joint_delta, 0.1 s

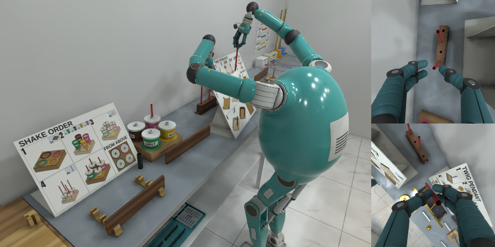R joints 115 59 -60 68 -82 104 -127, 569 -207 395, 25 14 -96, 95 -24 21, 2, tips 0 -10 145, 12 7 145, -12 11 146. L joints 99 45 -55 83 83 -93 75, 577 72 248, 29 -16 -94, -93 -29 -23, 22, tips 0 20 146, 12 -19 147, -12 -19 147. Torso joints 468. Base. Camera -508 1096 722, 68 -55 -48, -63 -78 0

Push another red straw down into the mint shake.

R498500500500499499500498t500502499i500500500m500497499 L511443494453490520456501t500500500i500500500m500499500
